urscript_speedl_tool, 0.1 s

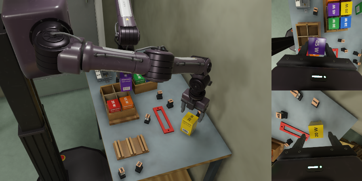R 265 927 778, 0 100 0, 78 0 -63, 80. L -42 846 952, -4 96 27, 99 -1 17, 55. Base. Camera 1867, 1 71 71, 100 -1 0

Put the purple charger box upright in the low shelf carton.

speedl(in_tool([0.000, 0.000, 0.000, 0.00, 0.00, 0.00]), a=5) # right
rq_move(69) # right
speedl(in_tool([-0.010, -0.039, -0.006, 0.10, 0.02, -0.35]), a=5) # left
rq_move(133) # left
set_base([0.000, 0.000, 0.00])
